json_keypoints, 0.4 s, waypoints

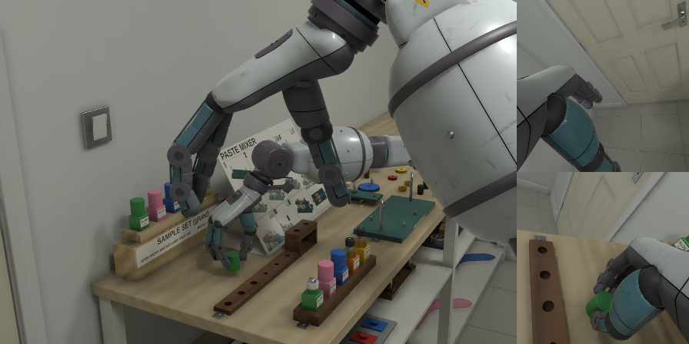R 806 -420 58, 0 0 -100, 92 39 1, 26, tips 21 34 153, 34 80 155, 9 81 154. L 699 397 517, 0 0 -100, -100 0 0, 119, tips 21 14 152, 30 -130 154, 6 -130 154. Base. Camera 681 991 733, 4 -95 -31, -100 -3 -3
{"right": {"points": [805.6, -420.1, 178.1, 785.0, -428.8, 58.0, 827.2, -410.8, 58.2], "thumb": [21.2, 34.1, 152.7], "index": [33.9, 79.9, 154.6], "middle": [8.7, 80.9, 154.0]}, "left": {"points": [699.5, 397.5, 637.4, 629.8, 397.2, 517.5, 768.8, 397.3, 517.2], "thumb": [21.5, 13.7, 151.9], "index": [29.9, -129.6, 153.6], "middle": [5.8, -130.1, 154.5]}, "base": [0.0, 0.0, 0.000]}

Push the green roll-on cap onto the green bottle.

{"right": {"points": [740.6, -353.5, 227.9, 726.1, -358.6, 107.9, 754.7, -348.0, 107.9], "thumb": [24.2, 60.0, 144.7], "index": [31.9, 65.9, 149.6], "middle": [7.8, 68.9, 149.0]}, "left": {"points": [698.8, 397.9, 637.5, 629.2, 397.6, 517.6, 768.2, 397.7, 517.5]}, "base": [0.1, 0.0, 0.000]}
